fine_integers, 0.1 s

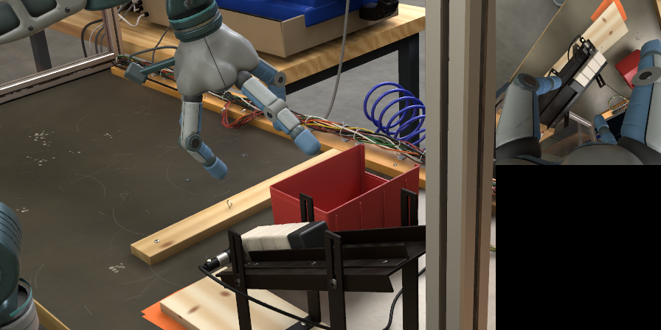R 328 450 368, 13 23 -96, -3 97 23, 91, tips 0 -53 157, 124 0 138, 0 57 158, -124 0 138. Camera 1082 -139 793, -71 55 -43, 65 76 -9
32785,45024,36796,-193,29843,3459,9101,0,-5294,15742,12418,0,13769,0,5707,15761,-12416,0,13772

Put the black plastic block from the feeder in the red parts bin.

33270,47208,34488,89,29330,3109,6948,0,-4094,15742,12422,0,13764,0,4507,15761,-12422,0,13764
